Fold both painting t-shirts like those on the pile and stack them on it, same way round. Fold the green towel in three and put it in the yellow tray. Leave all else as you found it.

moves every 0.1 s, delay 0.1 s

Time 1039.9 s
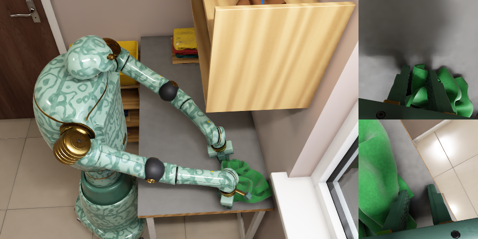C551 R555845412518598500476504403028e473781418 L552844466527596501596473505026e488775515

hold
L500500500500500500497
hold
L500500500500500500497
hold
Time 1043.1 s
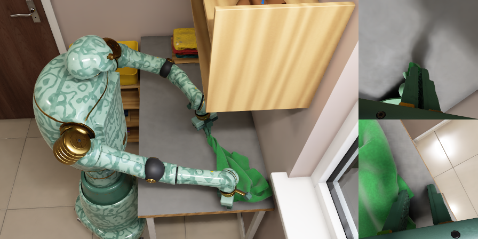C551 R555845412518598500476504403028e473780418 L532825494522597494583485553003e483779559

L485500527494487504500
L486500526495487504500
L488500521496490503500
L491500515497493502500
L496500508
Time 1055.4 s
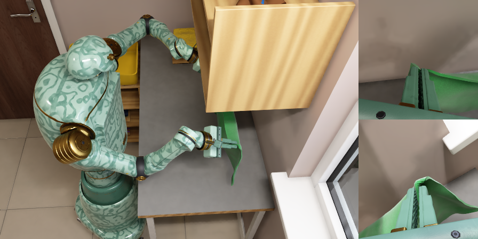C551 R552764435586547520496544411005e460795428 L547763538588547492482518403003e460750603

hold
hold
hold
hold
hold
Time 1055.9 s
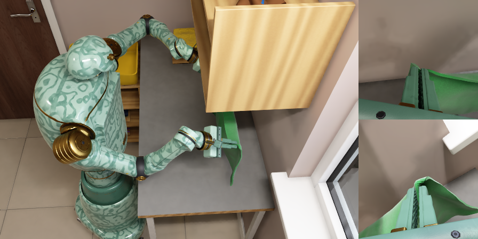C551 R552764435586547520496544411005e460795428 L547763538588547492482518403003e460750603

hold
hold
hold
hold
hold
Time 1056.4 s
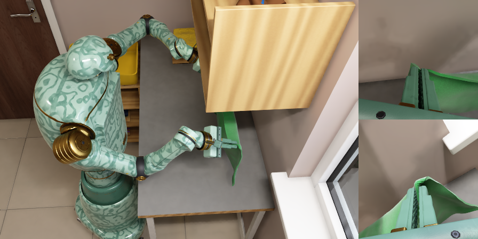C551 R552764435586547520496544411005e460795428 L547763538588547492482518403003e460750603

hold
hold
hold
hold
hold
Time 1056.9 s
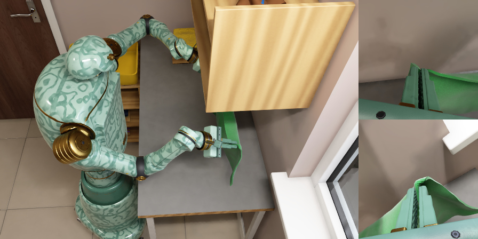C551 R552764435586547520496544411005e460795428 L547763538588547492482518403003e460750603

hold
hold
hold
hold
hold
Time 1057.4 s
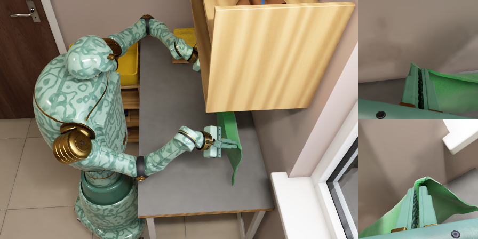C551 R552764435586547520496544411005e460795428 L547763538588547492482518403003e460750603

hold
hold
hold
hold
B498502501
B495506504
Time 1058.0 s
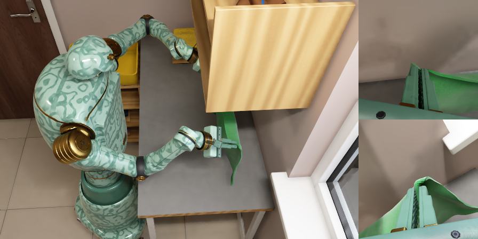C551 R552764435586547520496544411005e460795428 L547763538588547492482518403003e460750603

B490513507
B485519511
B481525515
B477529518
B474532519
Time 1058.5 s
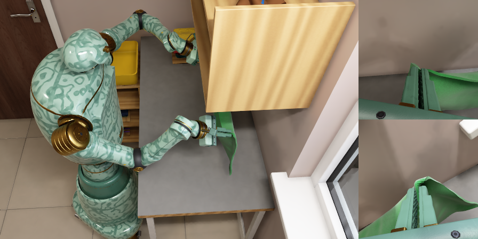C551 R548764451585547523500545410005e456795439 L538763554588547496485518403003e451750613

B473534520
B473534521
B474534521
B475532519
B477528517
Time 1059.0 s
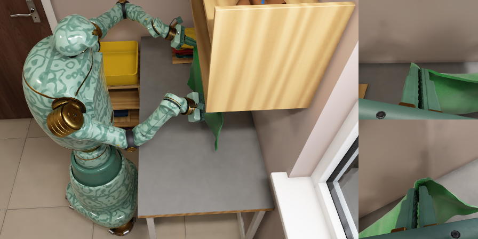C551 R537764481583547529507544411005e447795462 L519763584588547502493518402003e428750636

B482523514
B487518510
B491512507
hold
hold
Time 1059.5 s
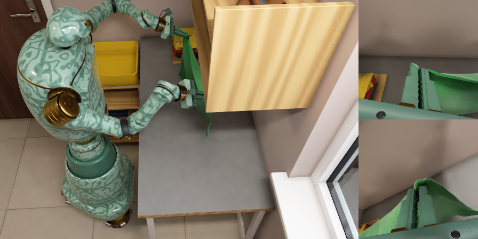C551 R530763498582547533510544411005e440795476 L508764599588547506497518402003e413750649

hold
hold
hold
hold
hold
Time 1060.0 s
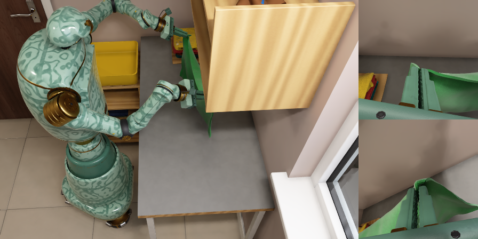C551 R530763497582547533510544411005e440795477 L508763599588547506497518402003e412750649

hold
hold
hold
hold
hold
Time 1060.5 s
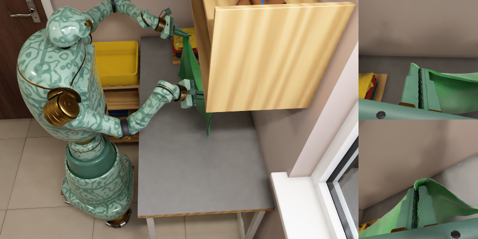C551 R530763497582547533510544411005e440795477 L508763599588547506497518402003e412750649

hold
hold
hold
hold
hold
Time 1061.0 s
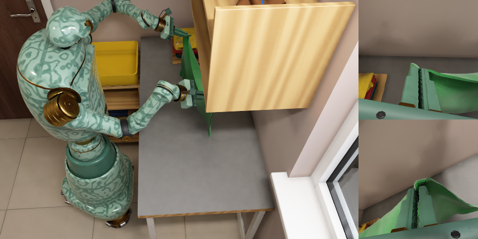C551 R530764497582547533510544411005e440795477 L508763599588547506497518402003e412750649

hold
hold
hold
hold
hold
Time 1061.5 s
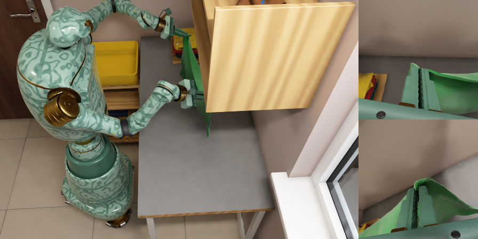C551 R530764497582547533510544411005e440795477 L508763599588547506497518402003e412750649

hold
hold
hold
hold
hold
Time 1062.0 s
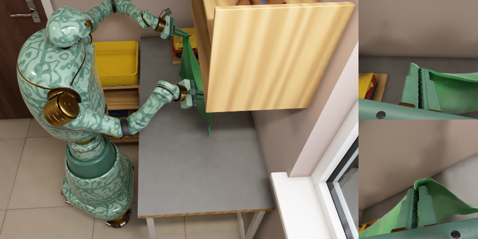C551 R530764497582547533510544411005e440795477 L508763599588547506497518402003e412750649

hold
hold
hold
hold
hold
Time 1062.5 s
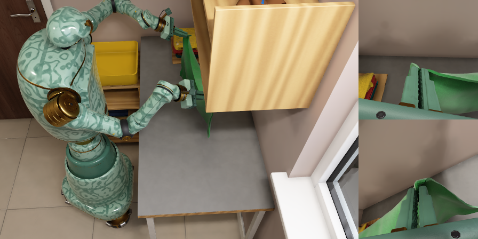C551 R530764497582547533510544411005e440795477 L508763599588547506497518402003e412750649

hold
hold
hold
R505500497 L508499498
R512500494500501500500 L518500497500501500500
R521500490500502501500 L529500494500502500500
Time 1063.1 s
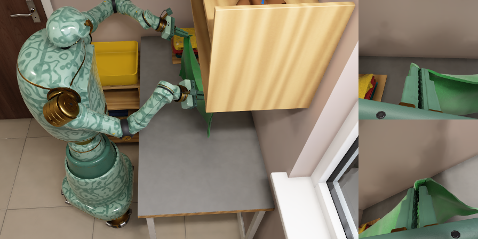C551 R531764496582547533510545411005e440794476 L511763598588547505496518402003e414750649

R525500488 L536500493499502500500
R526500486500502501500 L539500492499503500500
R526501485500503501500 L540501491499503499500
R524501485500503501500 L539502490499504499500
R524503483500503501500 L539503489499505499500
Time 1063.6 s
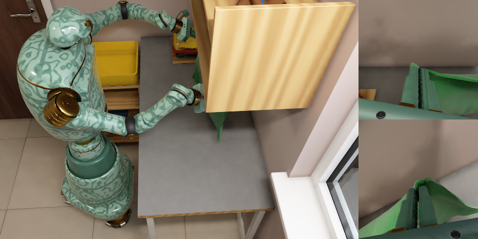C551 R545764490582549530505545411005e447788475 L531764594588547500491516402003e427754641

R523505481500504501500 L538505489498505500500
R519508481500505502500 L536508488499506500500
R510514484499505503500 L523515490501509500500
R500520489499505504500 L508521493503510501500
R486525494499503505500 L490526496506509502500
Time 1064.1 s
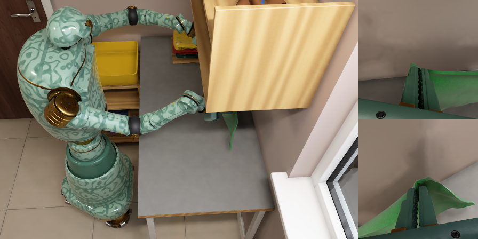C551 R554770481581553523497544410005e451784472 L548770588587548489479516404003e438756631

R475528497499502505500 L476529498509507503500
R470530498498501505500 L469530498510506504500
R468529498498500505500e476524494 L468529498510506504500
R468528498498499505500 L468529498509505504500
R467528497498499505500 L467528499508505505500
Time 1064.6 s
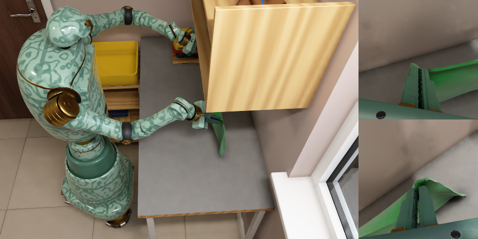C551 R540785479577561520491542410005e442794472 L535785587582555486466529411003e432759636

R466527497497499505500 L466527499507505505500
R466527498497499505500 L466527499507505505500
R467527498498499505500 L467527499507504505500
R467527497498499505500 L467527499507504505500
R467527497497499505500 L467527498507505504500
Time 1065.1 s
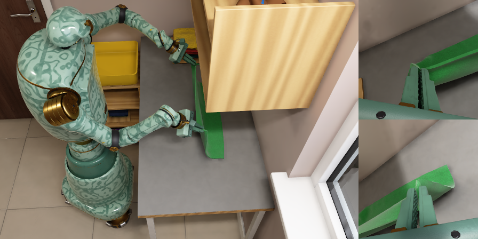C551 R523800479571568519489537408005e427805470 L517800586577563487456537418003e422761641

R467528497497499505500 L467527499507505504500
R467528498497498506500 L467528500506504505500
R466528497497498506500 L466528499506504505500
R467528497497499505500e469511489 L467527499506504505500
R466528497497499505500e468509486 L467528499506505505500
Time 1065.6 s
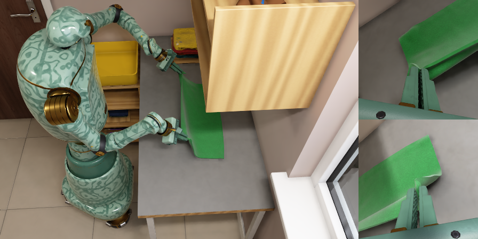C551 R505815478564575517488532406005e411812468 L500815585570570488446541426003e415762645

R466528497497498505500 L466528499506505505500
R466527497497498506500 L466528499506505506500
R466528497496498506500e470504486 L466528500506505506500
R466527497496497506500 L466527500506505506500
R465526497496497506500 L465525499506504506500
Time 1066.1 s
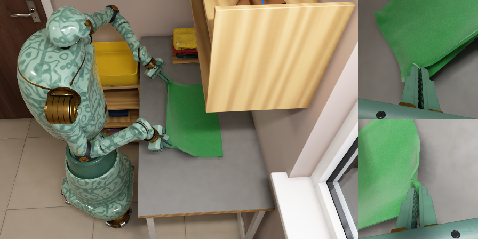C551 R488830477556582515489525404005e393815462 L482830584562577489436542436003e409764646

R465524497496497506500e470498500 L465525499506504507500
R471519497496497506500e476497502 L471519500505504506500
R479513497497497504500 L479513500503502504500
R488507498 L488507501502501503500
R495502499499500501500 L495502501
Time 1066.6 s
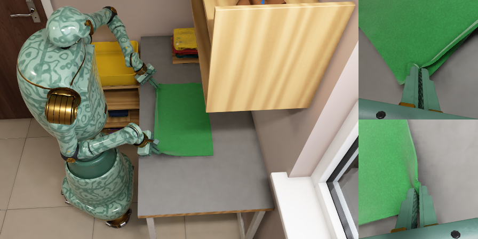C551 R473840476548587513492519402006e379814461 L468840583554583491428541443003e405766647

R499500499
L500500502
hold
R500500498499500500527 L499500502501500500530
R499501498 L496501502
R498501497 L491502502
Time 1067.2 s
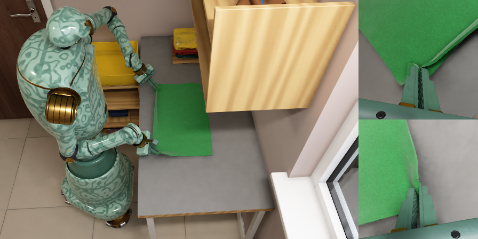C551 R473840476547587513492518402017e378814461 L467840583554584491428540444008e404766647

R496498497 L485500502
R494494497 L482497502500499500500
R495489498499499501500 L485493502498497501500
R499485501499497502500 L491490503497493503500
R504482505498497502500 L496487503497491504500
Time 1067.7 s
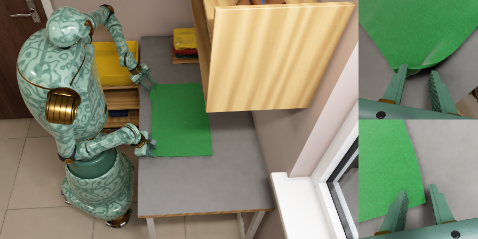C551 R471838474547588512492517402033e377814459 L460839585553584492429539442033e400764649

R507482507498497502500 L499484503497491504500
R508482510498497501500 L500483502497490504500
R509484511498497501500 L500485501496490504500
R510486512498497502500 L501486501496489504500
R511488513498497502500 L502488502497488504500
